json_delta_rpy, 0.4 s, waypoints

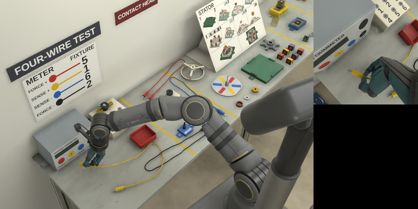R 517 322 43, -4 73 -68, 17 -67 -73, 0, tips 15 31 91, 16 46 92, 5 38 54. Base. Camera -212 568 1130, 55 -42 -72, -61 -79 -1

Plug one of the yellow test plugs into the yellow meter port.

{"arm": {"position": {"x": 28.3, "y": 11.0, "z": -9.8}, "rotation": {"roll": -10.9, "pitch": -11.6, "yaw": -19.9}, "thumb": {"thumb_x": 0.9, "thumb_y": 4.7, "thumb_z": -2.1}, "index": {"index_x": 0.7, "index_y": -3.8, "index_z": -1.5}, "middle": {"middle_x": 0.0, "middle_y": 0.0, "middle_z": -0.1}}}
